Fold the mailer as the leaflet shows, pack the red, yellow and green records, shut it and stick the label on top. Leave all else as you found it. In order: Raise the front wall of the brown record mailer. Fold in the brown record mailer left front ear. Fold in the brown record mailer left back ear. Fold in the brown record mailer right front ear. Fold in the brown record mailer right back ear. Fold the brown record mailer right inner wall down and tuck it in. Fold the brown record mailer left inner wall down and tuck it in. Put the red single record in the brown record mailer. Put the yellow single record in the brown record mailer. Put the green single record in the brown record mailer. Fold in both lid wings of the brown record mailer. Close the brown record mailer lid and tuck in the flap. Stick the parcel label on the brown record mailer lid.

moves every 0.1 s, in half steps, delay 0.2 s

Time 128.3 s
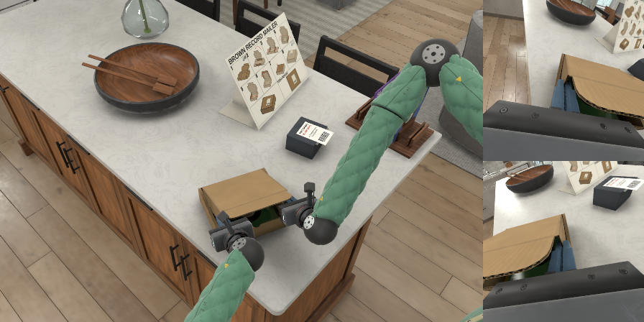C547 R530757449465542584593502537002e619653470 L482756429465541584592498539002e455722266

hold
L503500499
hold
Le502510504
Le508524503
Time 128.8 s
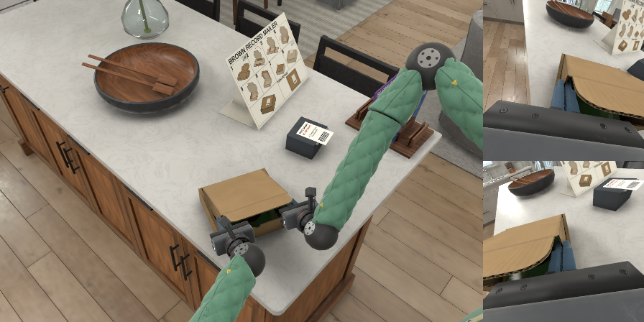C547 R530758449465541584593502537002e618653469 L482757429465540585592497539002e455722266

Le512536500
Le513542499
Le514542500
Le514542500
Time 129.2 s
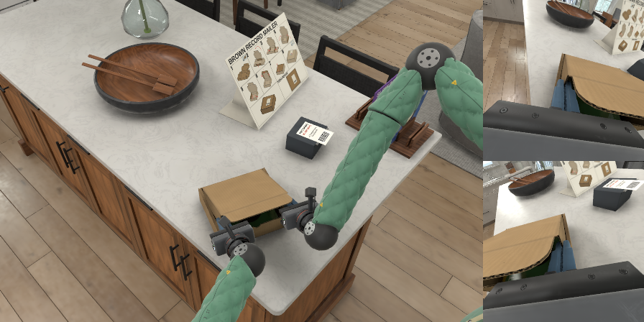C547 R530758449465541584593502537002e618653469 L482757429465540585592497539002e457728265

Le516542501
Le518544502
hold
hold
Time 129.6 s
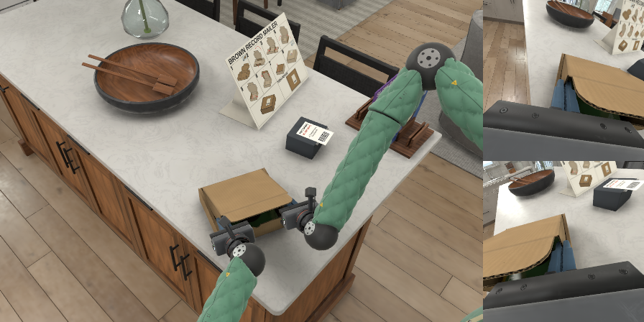C547 R530758449465541584593502537002e618653469 L482757429465540585592497539002e460736263

hold
R503496499500500500513 L502500501500500500513
hold
hold
L503496499
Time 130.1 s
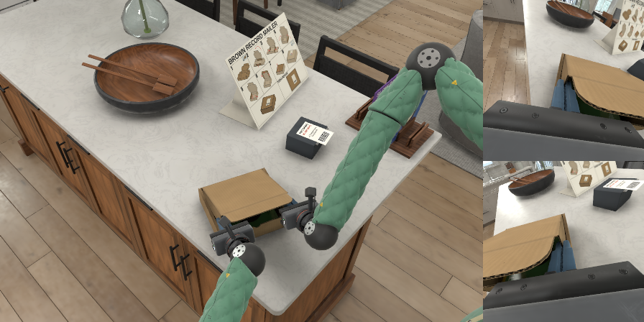C547 R530758449465541584593502538015e618653469 L482757429465540585592497539008e461737263

R504498498 L502494497
R508494491 L507490485498502503500
R512488481501498498500 L512484474497502505500
R515484472502498497500 L517480466
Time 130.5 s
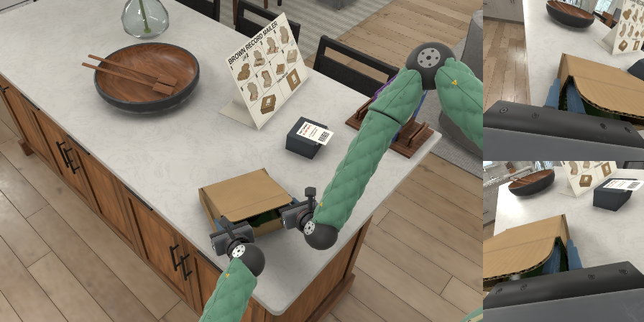C547 R530758449465541584593502537015e618653469 L482757429465540585592497539015e461736262

R517482470e486494489 L518480464
R514486474 L514484474
R513488480 L502490485499502497500
R519490493499498497500 L479496484498504489500
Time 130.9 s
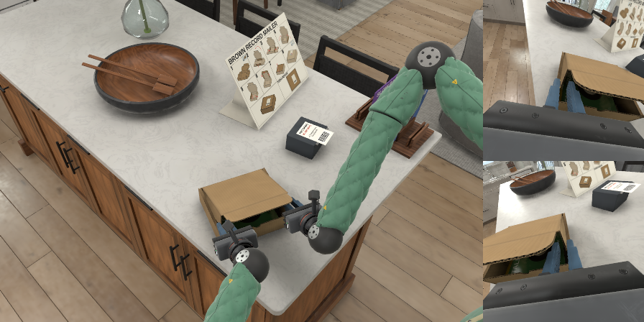C547 R533755443465541584592500538015e617651468 L485754422465541584592500539015e460733257

R527492506499492494530 L461498480493508477521
R539490517498486489500e542472515 L472498485490512463500
R546488525495478482500e576480534 L491498492488516452500
R536486525493472477500e599500549 L503498495487516449500
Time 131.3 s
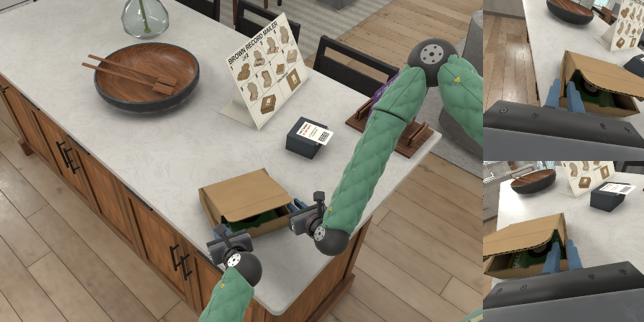C547 R537754443463542583591497542017e622647470 L479754418473547584593490535033e459724251

R524488522491468473500e604514549 L505496496487516449500
R513486520491464473500e596500535 L503494495487516449500
R508482517491464473500e589496528 L502492494488516452500
R506480516491462470500e586488522 L503494492487516449500e499514513
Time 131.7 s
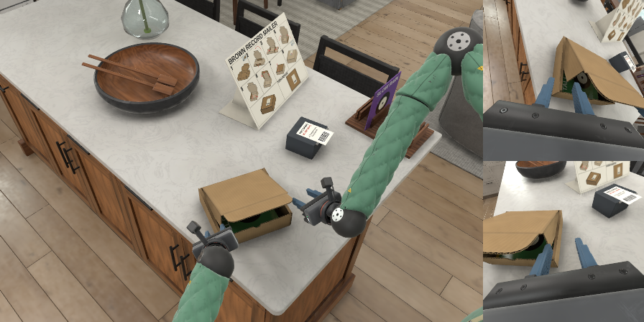C547 R543751448455554572579485560045e643646478 L479754417502559581587460527036e457714249

R511478516490460467500e576464508 L503490492487518446500e503534521
R511474516490458467500e568458501 L507490493486520444500
R510472514490458467500e564468500 L506484494486518444500
R510472506490458467500e554482501 L508484495486518444500
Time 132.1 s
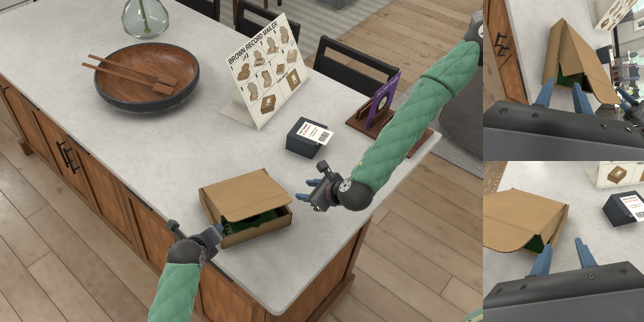C547 R544748451451568555555475580045e660639480 L479753416533560573571433523036e457717250

R508470498490458467500e536486499 L505484496486518444500
R505470489490458467500e512468489 L503482495486518444500
R501470479488458466500e488454478 L502482494486518444500
R496470473491458466500 L503480492486518444500
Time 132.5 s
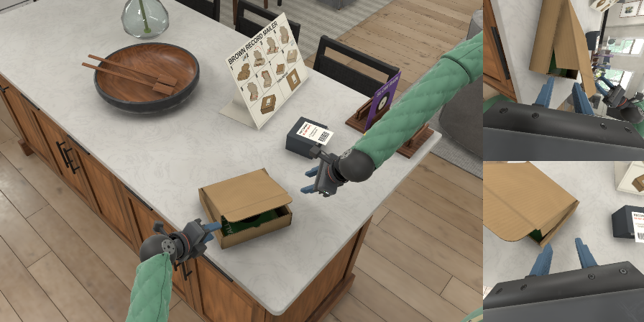C547 R545742452455582535522472594045e670633479 L479750415563548561542413524036e457724256

R494472472491460466500 L502478494488518445500
R493474474490460467500 L500480496488518445500
R493474477489460469500 L501478498486518444500e521578563
R495478482491466473500 L505478503488516455500e529586559
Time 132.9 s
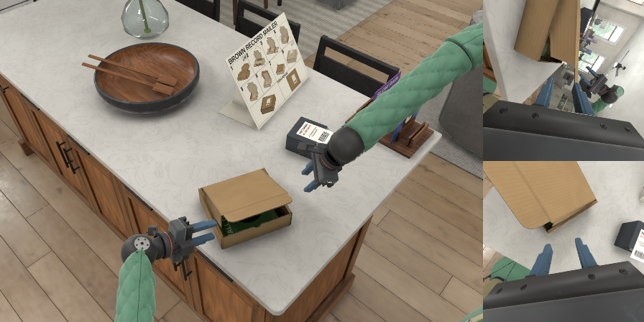C547 R544737447469594517488478597045e665624475 L479747414585522548508405530036e459732265

R499484487494474480500 L513486509492510471500e525572549
R501488491496484488500 L514488509497504486500e515540536
Le508522524
L506494499
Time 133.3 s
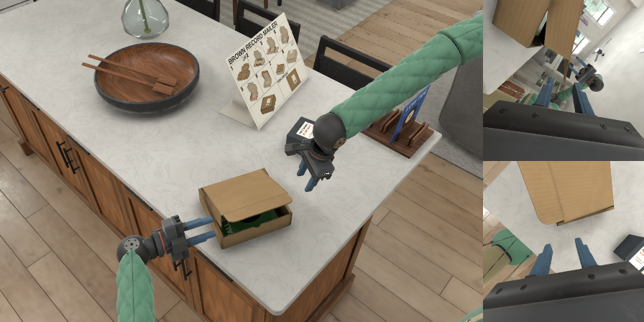C547 R542733444483598506464488592045e661625474 L479744415592501539485408537036e463745271

hold
hold
hold
hold
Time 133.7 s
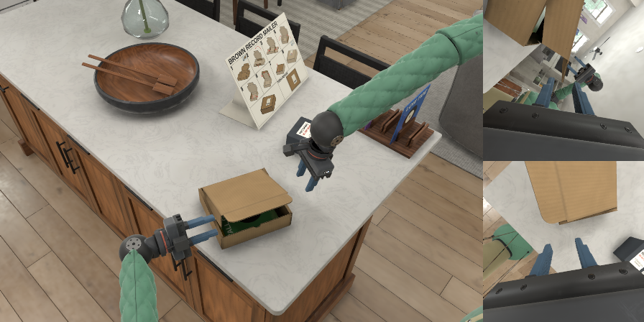C547 R542733443484599506462489592045e661625474 L480743415592500539484409537036e463745271

R503498499 L503498502
R503498499
hold
R503498499 L503496499
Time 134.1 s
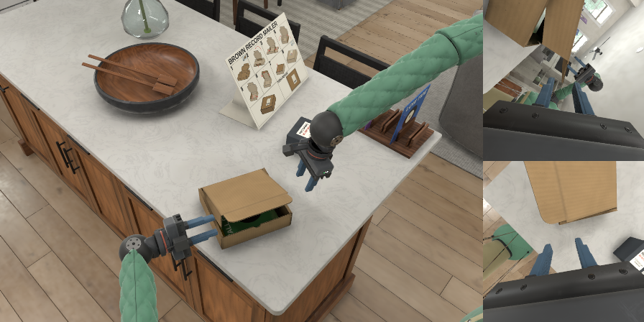C547 R542733444484599505462489592045e661625474 L480744416592500539484409537036e463745272

hold
L506496502
L527498513e514534530
L549498524500502500500e521548537
L552500523
L537496516
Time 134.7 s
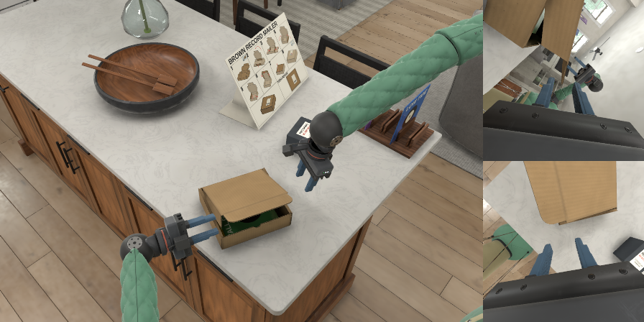C547 R542733444484599506462489592045e661625474 L485744418593500538484409538036e465750274

L529496511
L530496509500500500464
L520496506
hold
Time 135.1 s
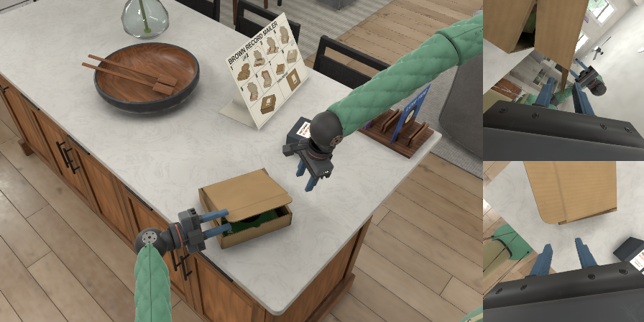C547 R542733444484599505462489592045e661625474 L491744421593500538484409538036e467752276

hold
hold
hold
L503498499503500502500
L504504498526500512500
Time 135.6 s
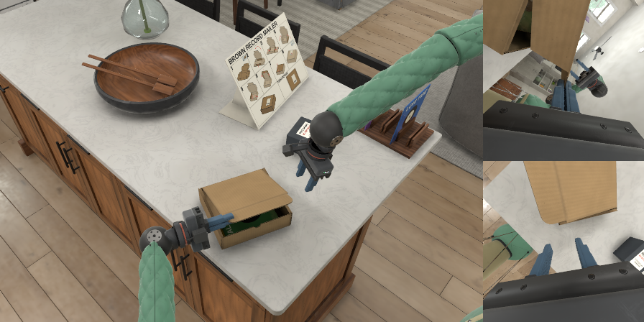C547 R542733444484599506462489592045e661625474 L492744421593500538485409538002e467752277

L505510496551498521500
L505516496562498525500e525542516
L504516498565500527500e527542522
L503514502565500527500e528544527
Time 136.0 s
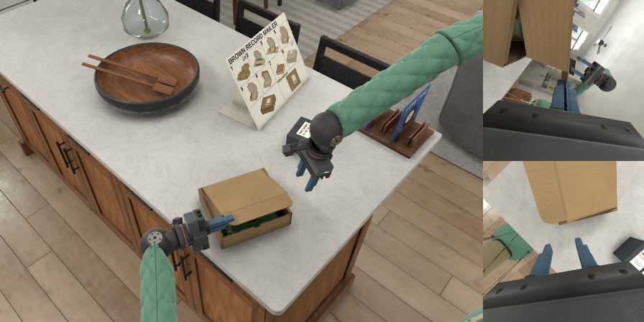C547 R542733444484599505462489592045e661625474 L492746421592500538496401510002e470758277

L502514504568500527500e530546531
L500514507567500526500
L499512509567500526500
L500512512565500527500
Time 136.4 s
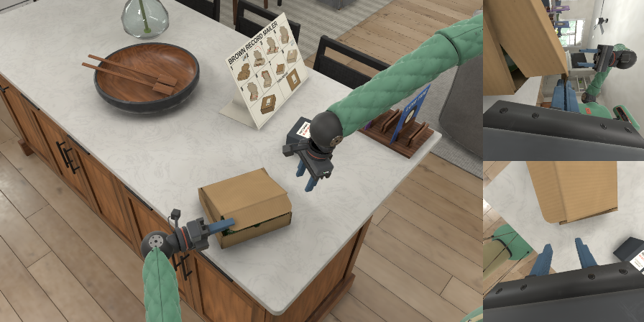C547 R542733444484599506462489592045e661625474 L492750422593500538515408464002e475766280

L500510512567500526500e530538543
L499508513565500525500
L498506515562500525500
L499502509541500514500
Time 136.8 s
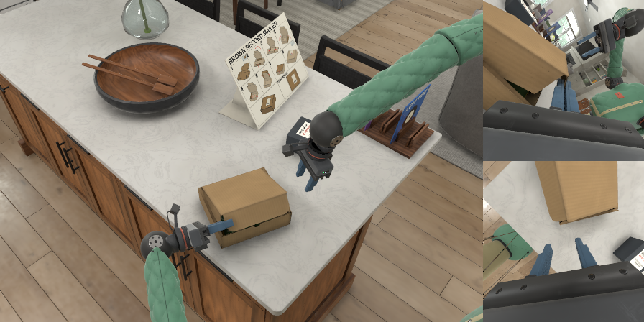C547 R542733444484599506462489592045e661625474 L491753424593501538530438427002e481773285

L502498504517500504500
hold
L506494499497500498514
L506490494477500488500
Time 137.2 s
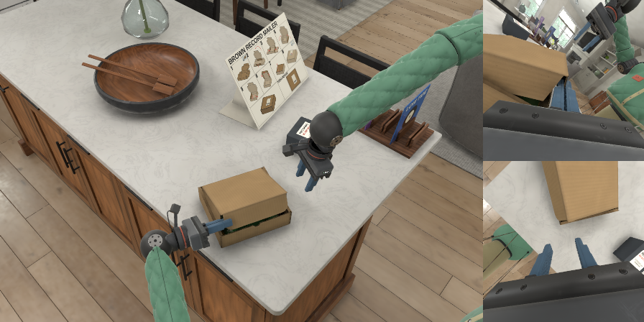C547 R542733444484599506462489592045e661625474 L490754425593501538534454418002e484776288

L508486488456500479500
L506486487445500475500e475472487
L500486486447500478500
L480488480460500484500
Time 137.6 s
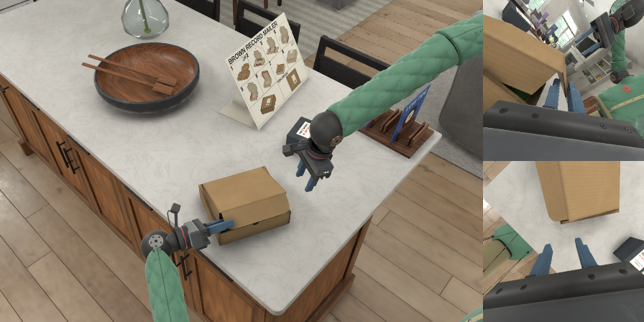C547 R542733444484599506462489592045e661625474 L491752424593500538527431433016e480772284

L461490475476500489500
L454494475489500495500
L461492487496498500514
L459476512492494509500
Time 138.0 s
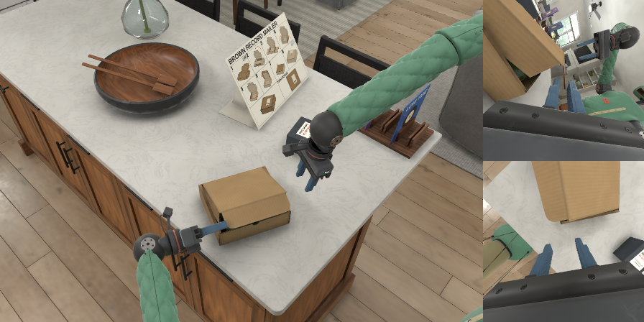C547 R542733444484599506462489592045e661625474 L484751420593500538521416449016e476767280

L457464541485488519500
L464472575478484531500e458440563
R497498498 L479496596475480536500e462440575
R461502483 L485510606474478538500
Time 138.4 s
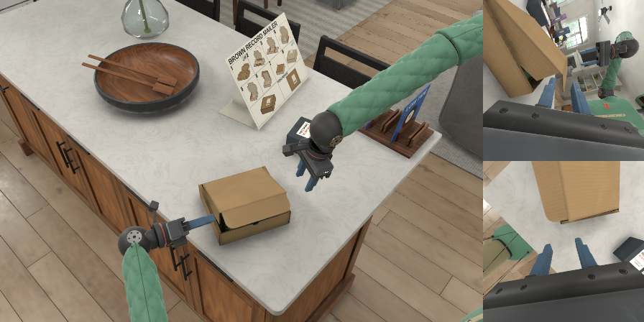C547 R542733444484599506462489592045e661625474 L476747427589515543534415459030e470759286

R423506468e401518484 L485518606471478538500
R400510460e380522476 L482522607471476538500
R395510459500500500500e381530474 L480522606471476541500
R400510460498500499500e390536475 L484524604473478539500
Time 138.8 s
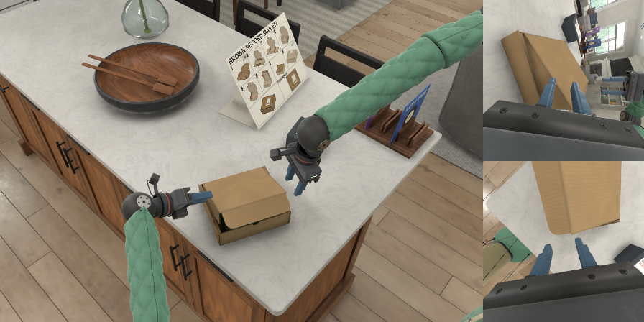C547 R528735439485599506462489592045e646626471 L472750450574546550560422483030e465747302

R402506461e392536469 L487524603471478541500
R405510463e397542468 L494546588473476539500
R409512464e402548468 L500564574474478538500
R433516474e424546478 L519578552481486526500
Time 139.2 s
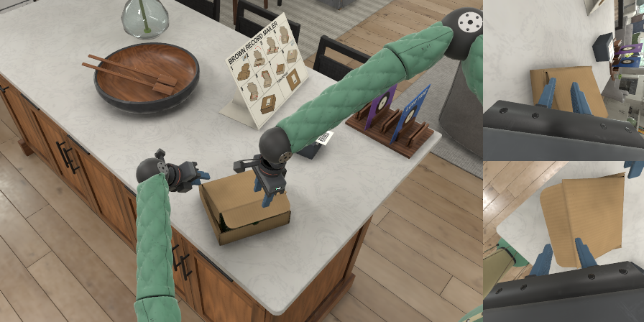C547 R504738430486599505462490592045e625631464 L468760472546575547582443511030e464737320

R463518488e451540488 L535578534490492515500
R487512499e473532497 L532554513
R498502499e486522500 L520518498
L509498494
